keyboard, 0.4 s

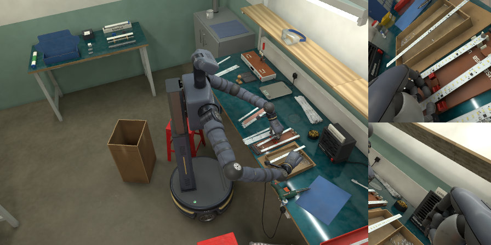R 526 1402 1080, 48 71 52, 47 -71 53, 0, tips 21 44 80, 17 48 124, 6 43 74, -10 41 66, -22 39 60. L 478 1520 1346, 0 100 0, -46 0 89, 3, tips 18 -33 107, 18 -59 108, 7 -43 72, -10 -40 65, -21 -39 58. Base. Camera 2293, -7 70 71, 100 10 0

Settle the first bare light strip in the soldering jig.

L> x3 thumb 0 -1 -1 index 0 1 0 middle 0 0 -2 ring 0 0 -3 little 0 -1 -2
